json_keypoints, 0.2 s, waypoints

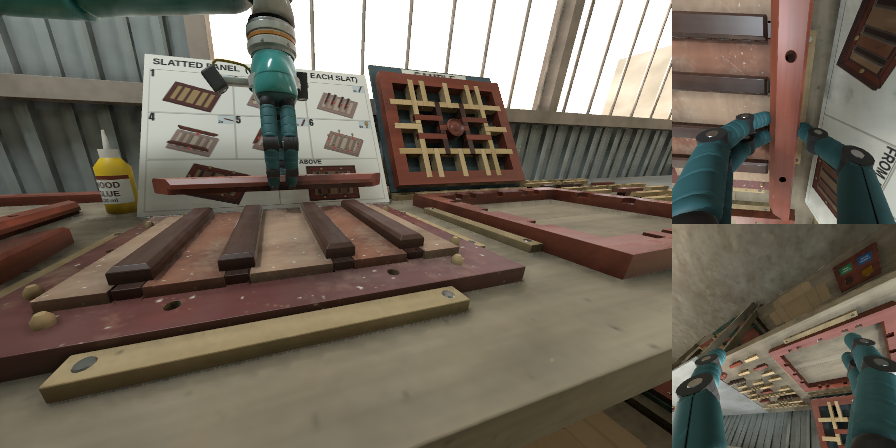R 370 -371 202, 29 -17 -94, 2 98 -17, 126, tips 0 -75 146, 12 74 147, -12 74 147. L 481 180 65, -3 -2 -100, 87 50 -4, 26, tips 0 22 145, 12 -21 147, -12 -21 146. Base. Head 14 17. Camera 181 23 95, 93 23 -30, 25 -97 0
{"right": {"points": [335.5, -350.4, 315.4, 369.1, -442.8, 215.0, 371.9, -298.9, 189.8], "thumb": [0.0, -74.9, 145.6], "index": [11.5, 73.7, 146.7], "middle": [-11.5, 73.7, 146.7]}, "left": {"points": [484.8, 182.0, 184.9, 500.9, 191.0, 64.1, 460.8, 168.1, 65.9], "thumb": [0.0, 22.1, 145.2], "index": [11.5, -21.2, 146.7], "middle": [-11.5, -21.2, 146.4]}, "base": [0.0, 0.0, 0.000], "head": [0.248, 0.300]}

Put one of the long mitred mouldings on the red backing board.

{"right": {"points": [335.2, -350.4, 315.4, 368.9, -442.8, 215.0, 371.7, -298.9, 189.9], "index": [11.5, 73.6, 146.8], "middle": [-11.5, 73.6, 146.8]}, "left": {"points": [483.9, 181.1, 177.9, 493.8, 186.1, 57.4, 466.5, 170.5, 58.6], "thumb": [0.0, 1.0, 136.7], "index": [11.5, -4.5, 140.9], "middle": [-11.5, -4.4, 140.5]}, "base": [0.0, 0.1, 0.000]}
